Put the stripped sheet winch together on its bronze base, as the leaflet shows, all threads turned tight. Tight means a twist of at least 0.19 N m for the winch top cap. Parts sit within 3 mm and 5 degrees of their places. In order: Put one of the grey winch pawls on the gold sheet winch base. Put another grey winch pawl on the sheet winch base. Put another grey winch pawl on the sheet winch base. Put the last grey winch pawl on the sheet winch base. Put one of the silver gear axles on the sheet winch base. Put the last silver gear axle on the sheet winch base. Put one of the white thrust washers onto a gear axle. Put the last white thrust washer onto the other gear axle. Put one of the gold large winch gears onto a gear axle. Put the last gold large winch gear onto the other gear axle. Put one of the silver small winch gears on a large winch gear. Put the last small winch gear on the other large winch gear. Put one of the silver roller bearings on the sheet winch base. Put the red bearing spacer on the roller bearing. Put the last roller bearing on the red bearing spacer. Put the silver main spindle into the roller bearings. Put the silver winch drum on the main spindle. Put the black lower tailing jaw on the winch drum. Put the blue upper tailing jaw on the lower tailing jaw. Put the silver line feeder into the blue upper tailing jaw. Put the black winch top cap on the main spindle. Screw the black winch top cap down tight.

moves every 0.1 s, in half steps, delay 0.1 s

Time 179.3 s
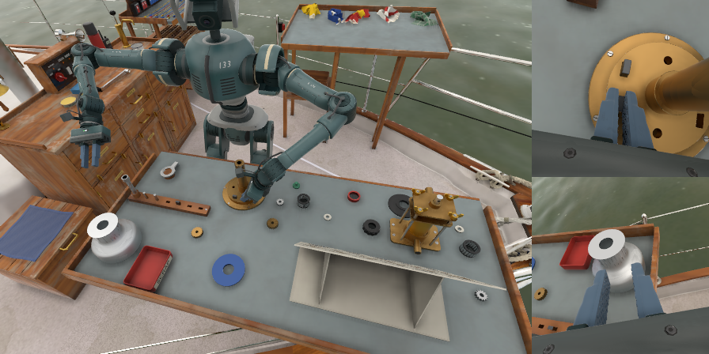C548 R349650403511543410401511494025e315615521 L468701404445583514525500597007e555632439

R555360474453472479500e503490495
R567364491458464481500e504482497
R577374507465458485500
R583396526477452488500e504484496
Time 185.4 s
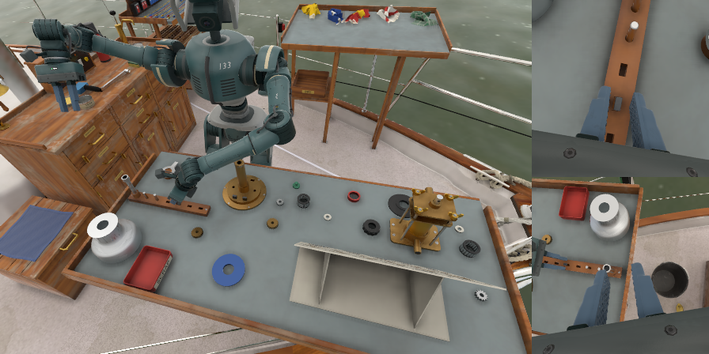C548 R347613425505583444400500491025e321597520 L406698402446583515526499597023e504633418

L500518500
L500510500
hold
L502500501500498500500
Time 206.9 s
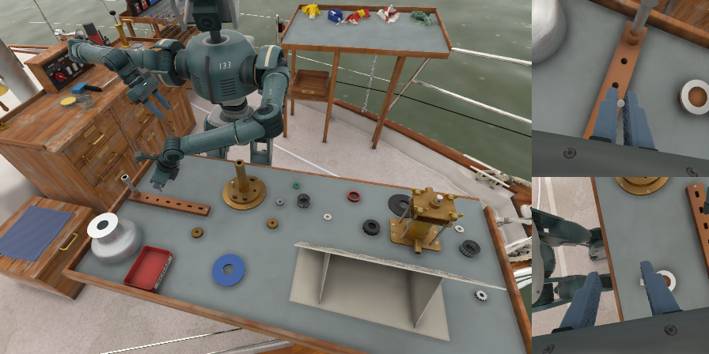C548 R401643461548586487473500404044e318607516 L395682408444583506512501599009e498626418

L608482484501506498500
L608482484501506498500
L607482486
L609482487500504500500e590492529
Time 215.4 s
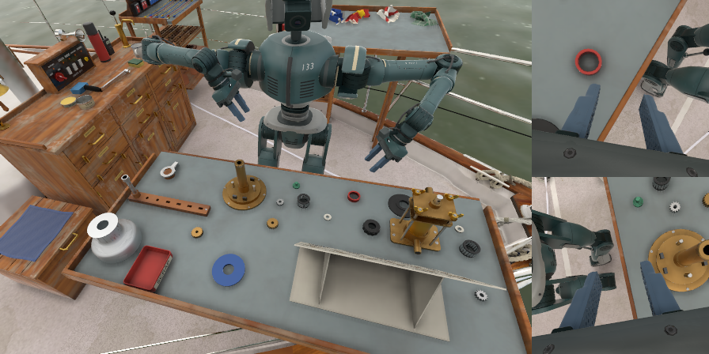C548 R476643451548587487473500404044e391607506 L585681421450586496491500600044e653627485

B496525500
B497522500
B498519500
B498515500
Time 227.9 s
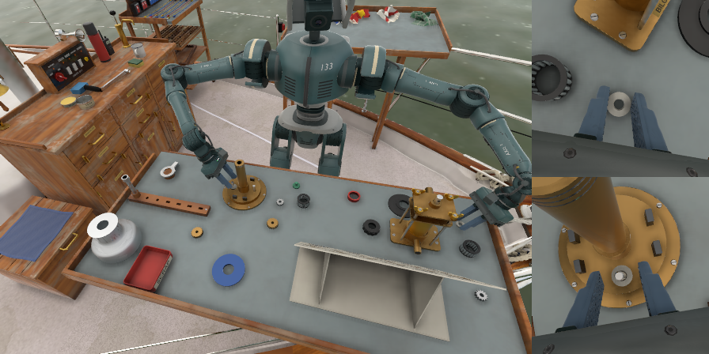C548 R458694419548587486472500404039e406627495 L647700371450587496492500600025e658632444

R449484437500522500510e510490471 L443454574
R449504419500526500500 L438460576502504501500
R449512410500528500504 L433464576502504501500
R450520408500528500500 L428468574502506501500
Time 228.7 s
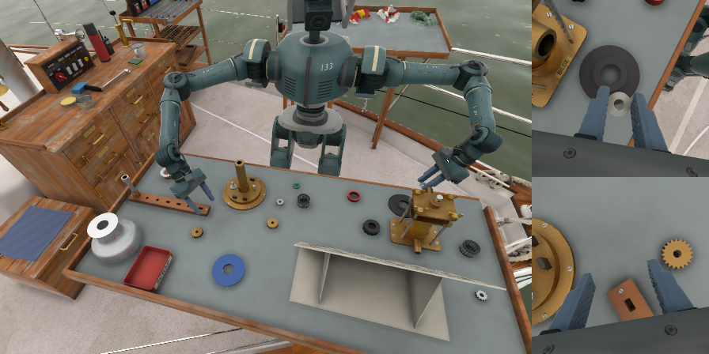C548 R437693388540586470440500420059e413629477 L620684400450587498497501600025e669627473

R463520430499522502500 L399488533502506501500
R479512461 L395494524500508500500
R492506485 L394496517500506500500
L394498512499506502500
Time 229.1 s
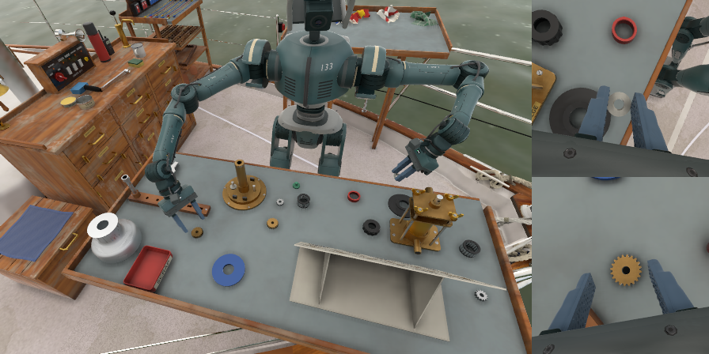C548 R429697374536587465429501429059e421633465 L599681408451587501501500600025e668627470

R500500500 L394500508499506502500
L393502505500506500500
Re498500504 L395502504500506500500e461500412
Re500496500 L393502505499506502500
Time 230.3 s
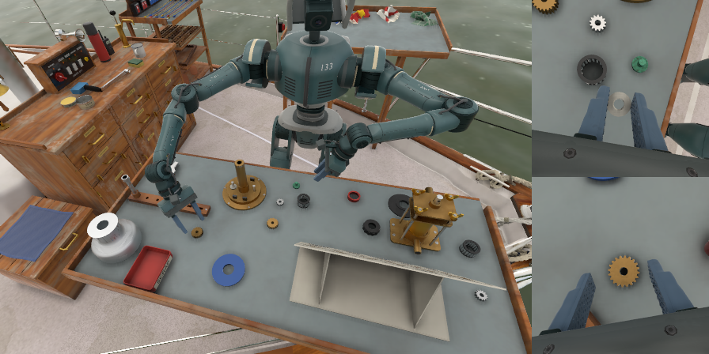C548 R429697374535587465429500429059e421633465 L532682412451587508515500599025e633629419

L395502504499506502500
L394502503499506502500e394496466
L394504503499508502500
L394506503500508500500
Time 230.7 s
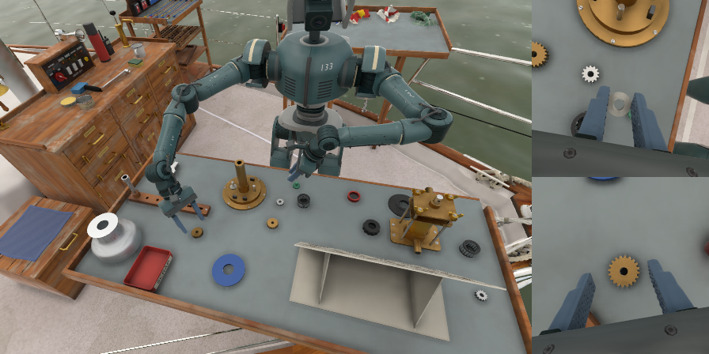C548 R429698374535587465429500429059e421633465 L509682413451587510519500598025e611629409

L397508505500506500500
L403516503499504502500
L414524502499504502500
L439534501499504502500
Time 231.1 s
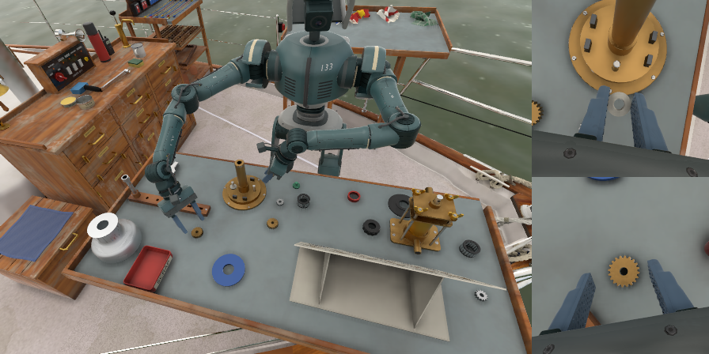C548 R429697374535587465429500429059e421633465 L488684414452587513524499597025e589631407

L466538501
L487528498
hold
hold
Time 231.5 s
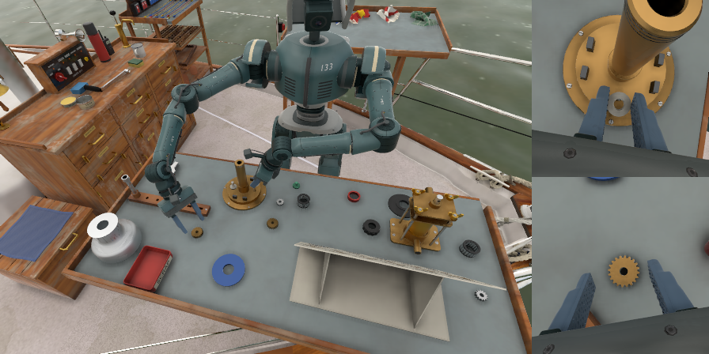C548 R429697374535587465429500429059e421633465 L479691414452586513526500597025e580635408

hold
L499502502
L496504503
L494508504
L492508503
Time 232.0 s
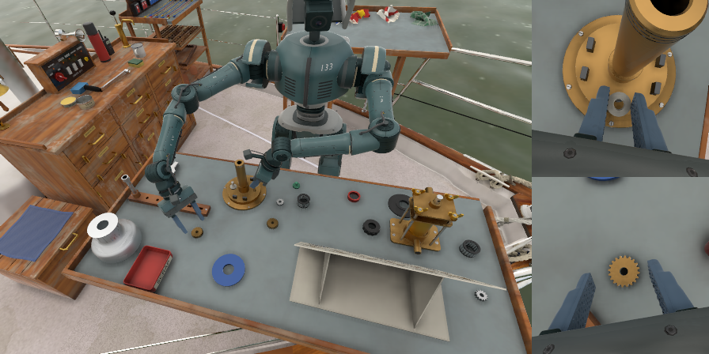C548 R429698374535587465429500429059e421633465 L478692414451586513526500597025e580636408

L491508505
L494508504
L499512502
L501512498
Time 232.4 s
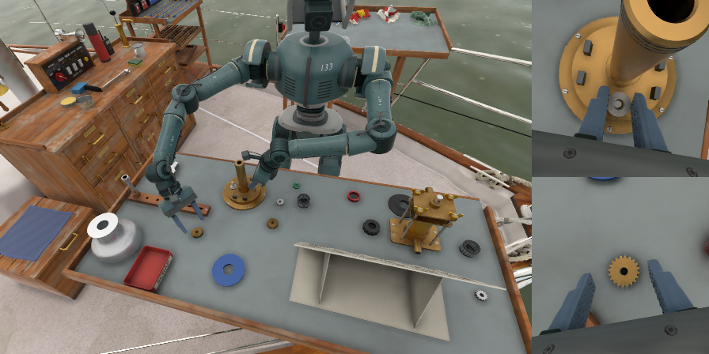C548 R429698374535587465429500429059e421633465 L477694415451586513526500597025e578637409

L501512498
L500512500
L499512502
L500512500
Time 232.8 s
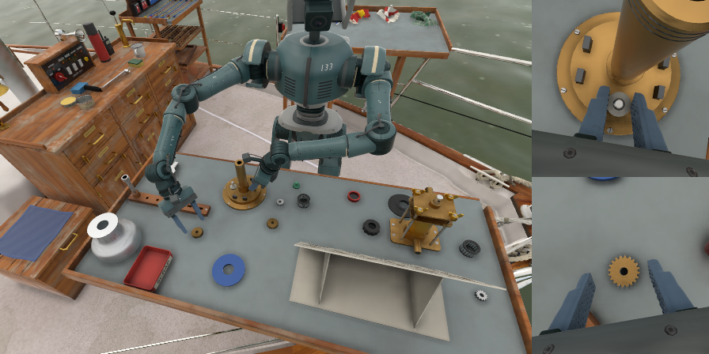C548 R429698374535587465429500429059e421633465 L477696415452586513526500597025e578638409

L500512500
L500512500
L500510500
L500512500
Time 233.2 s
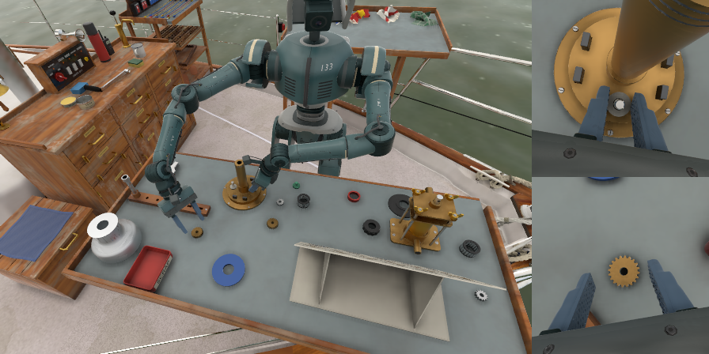C548 R429698374535587465429500429059e421633465 L477699415451586513526500597025e578640409

L500512500
L500512500
L500512500
L500510500
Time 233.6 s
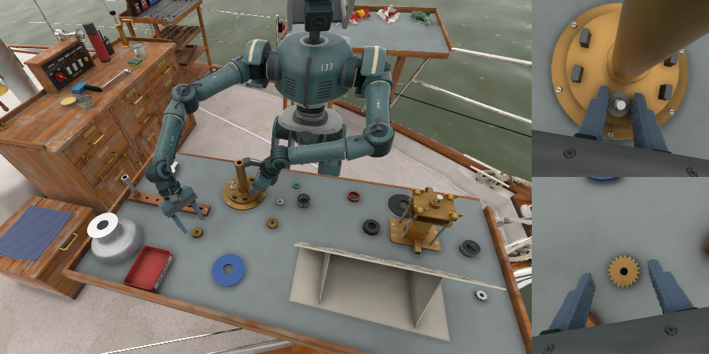C548 R429698374535587465429500429059e421633465 L477701415451586513526500597025e577641409

hold
hold
L500500500
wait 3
L500500500500500500510
hold
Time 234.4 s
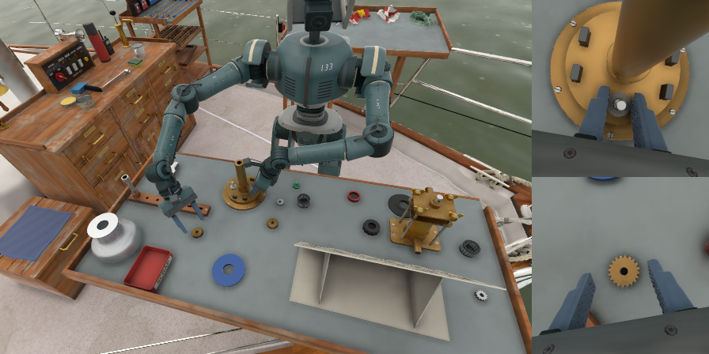C548 R429698374535587465429500429059e421633465 L477702415451586513526500597025e577641409

hold
hold
hold
L504486497
L509470495500500500504
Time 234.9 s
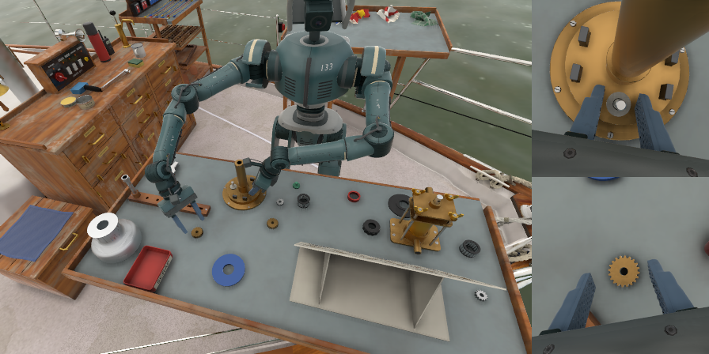C548 R429697374535587465429500429059e421633465 L477702415451586513526500597035e577641409

L522458486
L536456478500502500509
L540464460
L540482446501500498510
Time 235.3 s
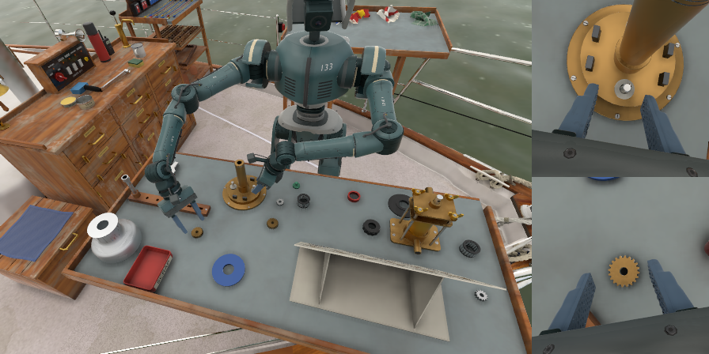C548 R429697374535587465429500429059e421633465 L482693411451586513526500596048e582637408

L537498429
L536510418
L534520414
L532522413
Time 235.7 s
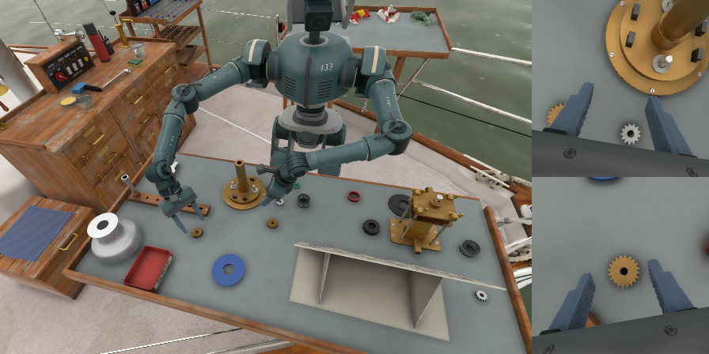C548 R429697374535587465429500429059e421633465 L490693396452587513526500597058e588637407

L527520422
L525518432
L514512458
L506506483
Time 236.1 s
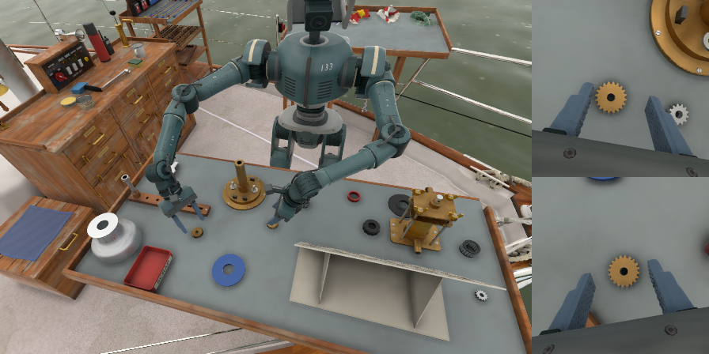C548 R429698374535587465429500429059e421633465 L496697380452587513526500596058e588641408

hold
hold
Le501488498
Le498468495
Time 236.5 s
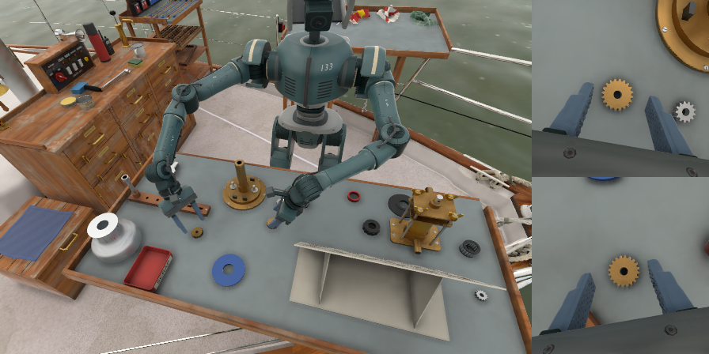C548 R429697374535587465429500429059e421633465 L496697379452587513526500597058e588641408

Le492452494
Le493448496
Le486446497
Re501498498 Le484450501
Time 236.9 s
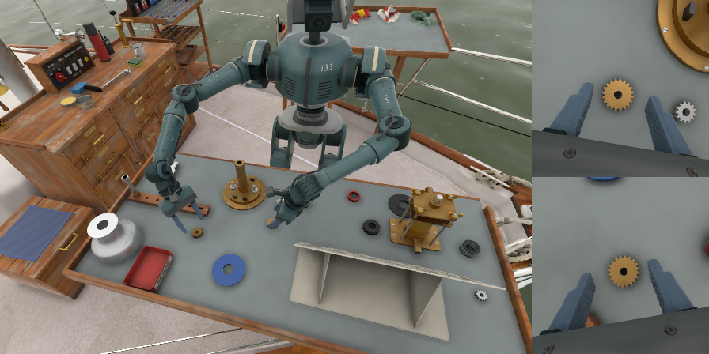C548 R429698374535587465429500429059e421633465 L496698379452587513526500597058e587633407

Re500496500 Le481448502
Le482458505
Le477456506
L500498500e474458507
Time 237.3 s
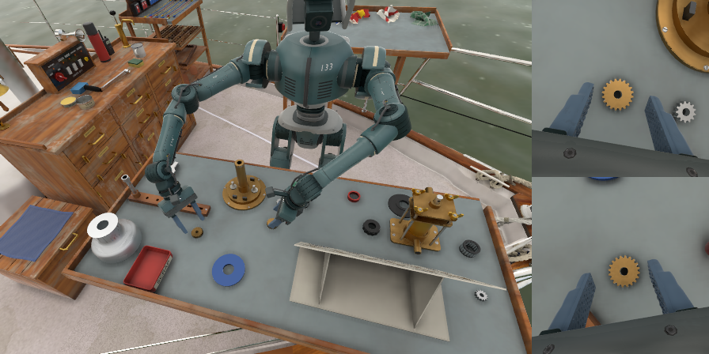C548 R429698374535587465429500429059e421633465 L496697379452587513526500597058e583623407

Le473460509
Le472464511
Le471466513
L500500500
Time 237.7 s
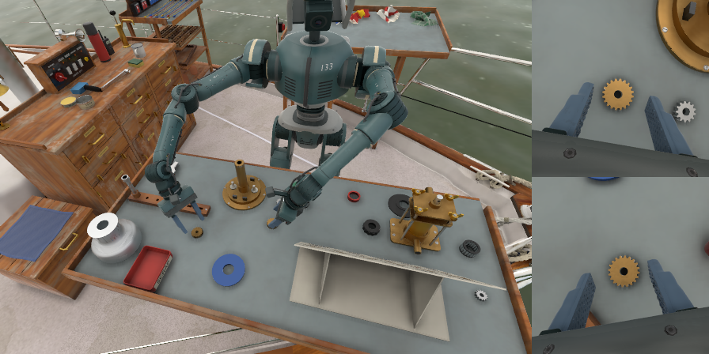C548 R429698374535587465429500429059e421633465 L496697379452587513526500597058e577615409

hold
hold
L489520504
L481538506
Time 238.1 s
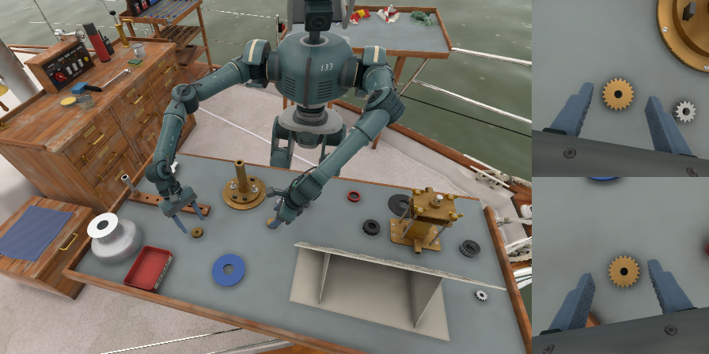C548 R429697374535587465429500429059e421633465 L496697379452587513526500597058e575612410

L484540505e491540496
L495530502e504532496
L502522501e506522496
L500516500e502520496
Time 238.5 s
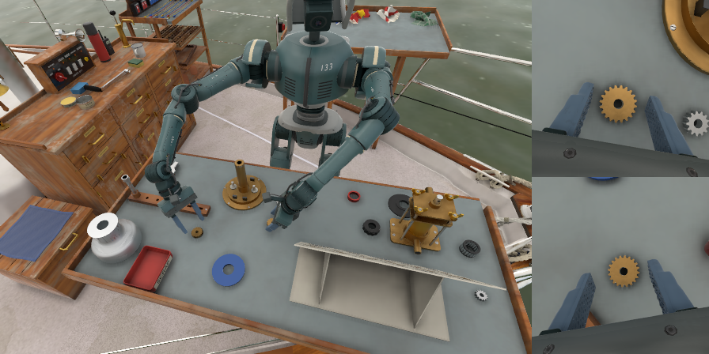C548 R429698374535587465429500429059e421633465 L493705380452587513526500597058e573619410

L498508499
hold
hold
L502500501500500500474
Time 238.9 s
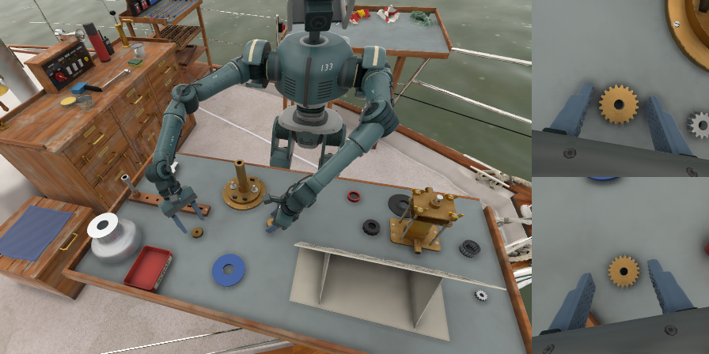C548 R429697374535587465429500429059e421633465 L493707380452587513526500597058e574622409

hold
L500500500
hold
hold
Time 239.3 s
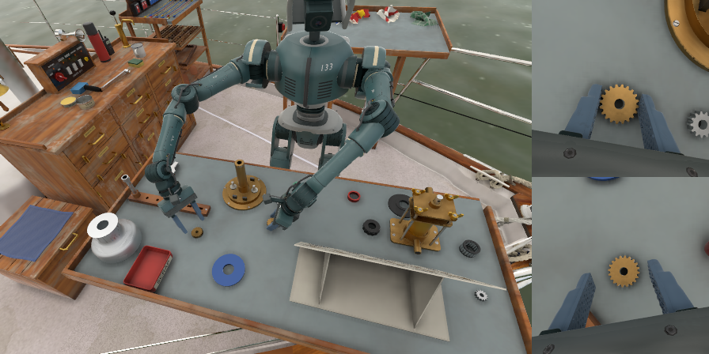C548 R429698374535587465429500429059e421633465 L493707380452587513526500597041e574622409

hold
L500498500
L498482504
L496466509e513480500
L487454527e518474500
L477450547e510466503
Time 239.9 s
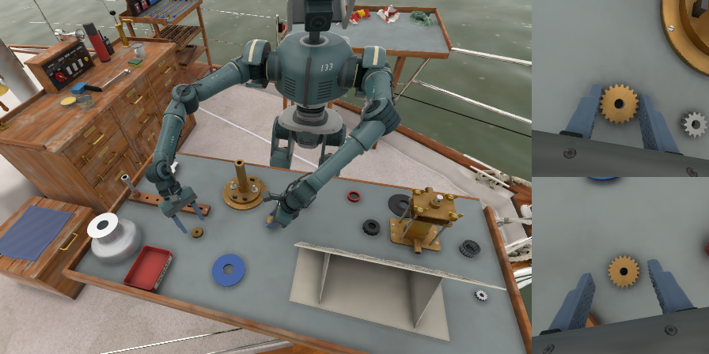C548 R429698374535587465429500429059e421633465 L493703381452587513526500597040e575619409

L467450566e497450510
L461454579e483442516
L457460586
L460466585
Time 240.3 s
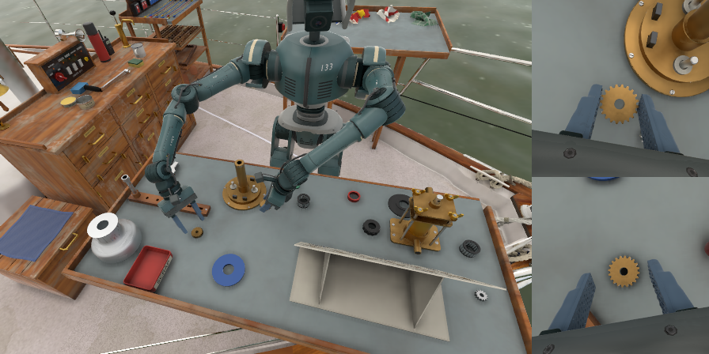C548 R429697374535587465429500429059e421633465 L487693394452587513526500597040e575610411

L464478578
L466492568
L475508550
L485520530
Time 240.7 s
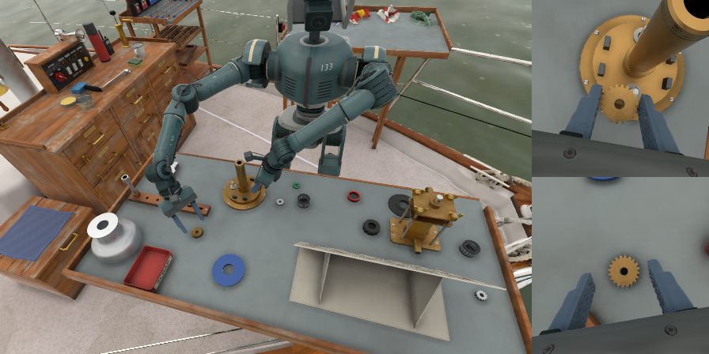C548 R429697374535587465429500429059e421633465 L479689410452587513526500597040e567601416

L493516514
hold
L500500500
hold
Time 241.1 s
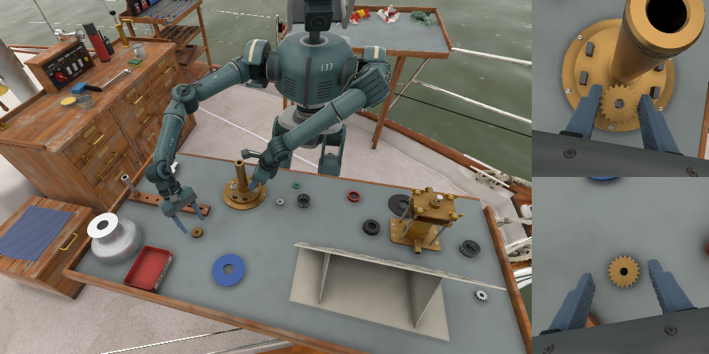C548 R429698374535587465429500429059e421633465 L477691415452587513526500597040e564602417

hold
L500504500
L499508502
L500512504
L501512503
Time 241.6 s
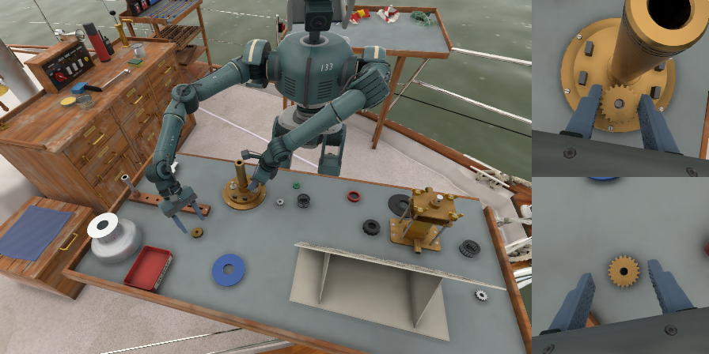C548 R429698374535587465429500429059e421633465 L477693415452587513526500597040e564602417

L500512500
L500510500
L500510500
L500510500
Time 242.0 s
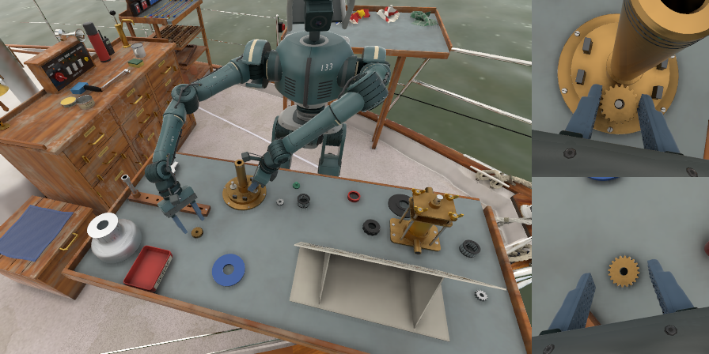C548 R429698374535587465429500429059e421633465 L477695415452587513526500597040e563604416

L500512500
L500512500
L500512500
L500510500
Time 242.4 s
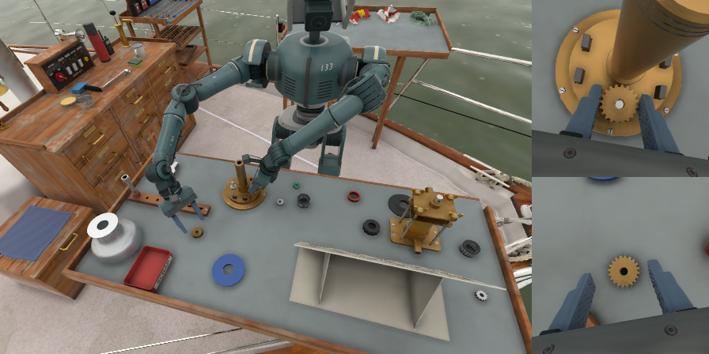C548 R429698374535587465429500429059e421633465 L477698415452587513526500597040e563605416

L500510500
L500510500
L500510500
hold
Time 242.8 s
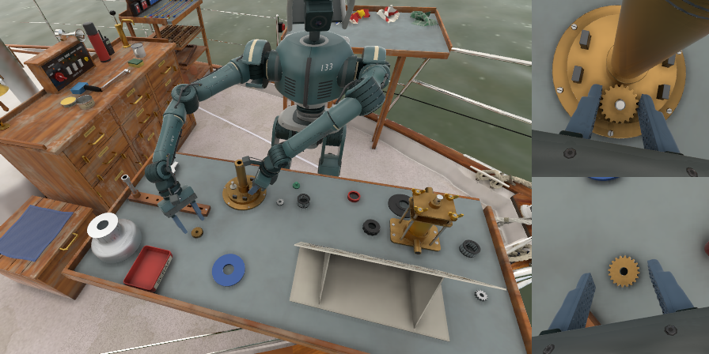C548 R429698374535587465429500429059e421633465 L477700415452587513526500597040e562607416

hold
hold
R506522492
R512540484
R509542487
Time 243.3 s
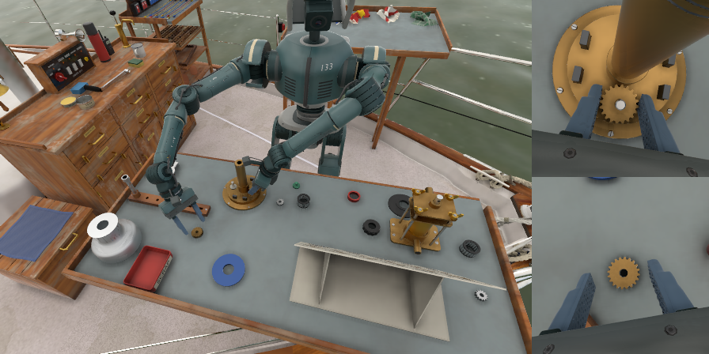C548 R430700373535587465430500429059e422634465 L477700415452587513526500597040e562607416

R503530495
R498520499
R500516500
hold
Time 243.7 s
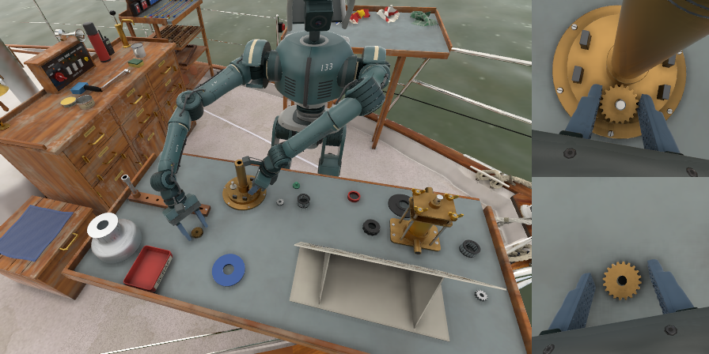C548 R431706372535587465429500429059e425638462 L477700415452587513526500597040e562607416

hold
hold
R498500499500500500473 L500504500500500500510
hold
L500504500
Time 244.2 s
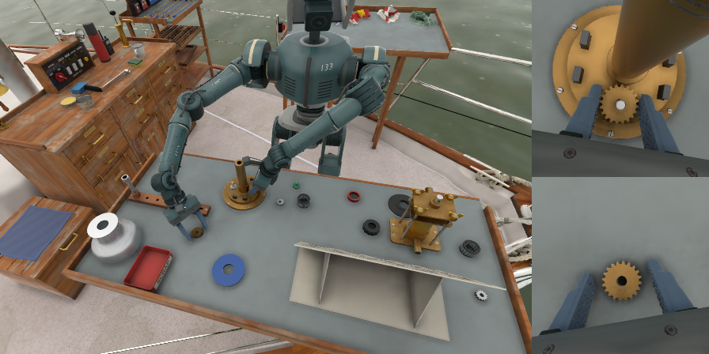C548 R431707372535587465429500429055e425639462 L477700415452587513526500597044e562607416

hold
hold
hold
R501490503 L503486499
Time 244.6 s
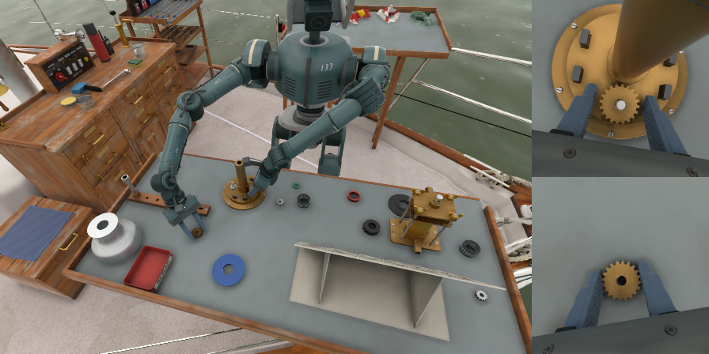C548 R431707371535587465429500429039e425639462 L477700415452587513526500597050e562607416

R504470506500500500504 L509460495500498500500
R511452519500496500500 L527440486501494503500
R525446544500490500500 L552434472500488504500
R537452565500486500500 L570444459500482504500e573446501
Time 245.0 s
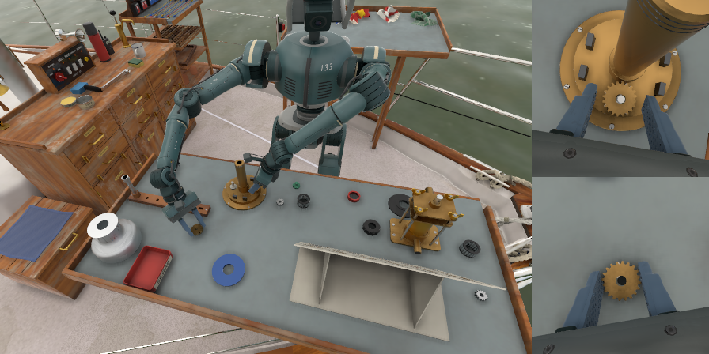C548 R432702373536587465430500428039e422635464 L479694414451586512524500597050e566602416

R546458583501484498500 L579456448500480504500e580458500
R551466590501482498500 L586466444502480505500e585470500
R552470593501480498500 L587470441502478505500e589478501
R556474595501480498500 L590474440500478504500
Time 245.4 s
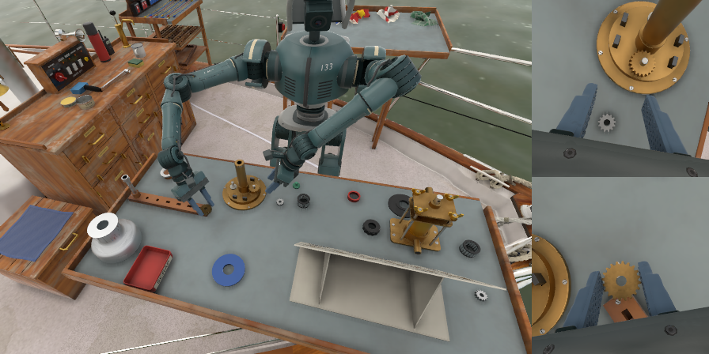C548 R441693389539587469438500421039e412628479 L495683404447584506511500599050e583593416

R556476595501480498500 L589476442501478503500
R556484590501480498500 L587476441500478504500
R553492582500480500500e486492547 L587476441500478504500e588504512
R545508567500484500500 L586474440500478504497e594518513
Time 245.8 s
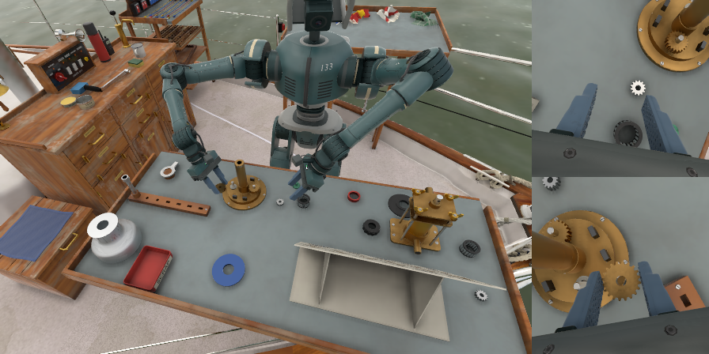C548 R452688408543587475450500413039e407625493 L514678391443582497494500600050e602590417

R532522543501490498500 L587476441500478504500e598530515
R518526522 L588476439498476504500e596540518
R507514508502498501500 L588476439498478504500e590544522
R501504503 L588476439498478504500e582552523
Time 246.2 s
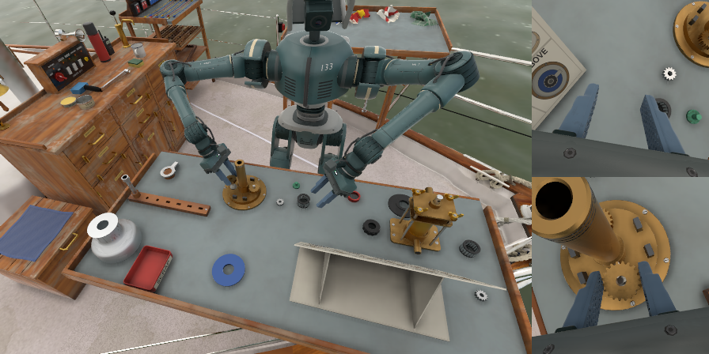C548 R459691418546586478457500410039e406626497 L532672378442580487478500598047e622596420

L588476439498478504500e574552526
L590478440498476504500e565554526
L591476438497476505500e554546527
L590476440497478505500
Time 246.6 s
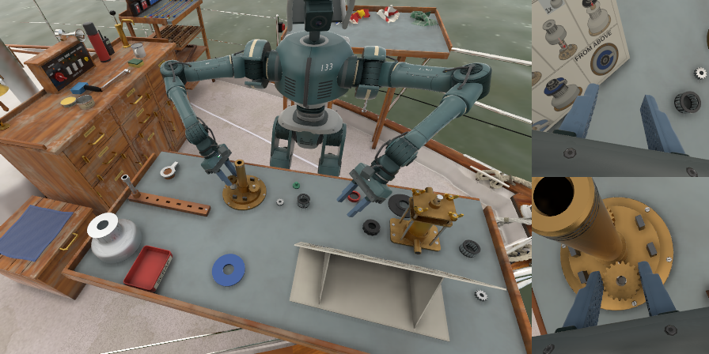C548 R459692419545587479458500409039e406626497 L551667365442578477463500593047e638607426

L591478438498478504500
L590480440498478504500
L592486441498478504500
L595488440496478504500
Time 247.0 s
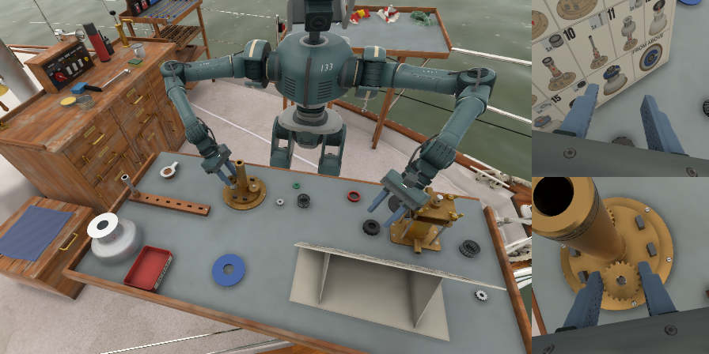C548 R459692419545587479458500409039e406626497 L570663352444576466448500585047e645612430

L592490441496478504500e511506510
L594492442496478503500
L595492440496478503500
L598494441496478503500
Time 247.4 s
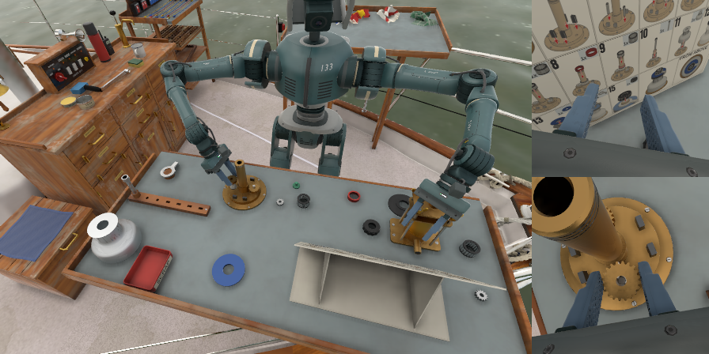C548 R459692419545587479458500409039e406626497 L590660340448573456435500576047e648614433

L596498445496478503500
L598502446496476503500
L597510448496476503500
L596524451495476502500
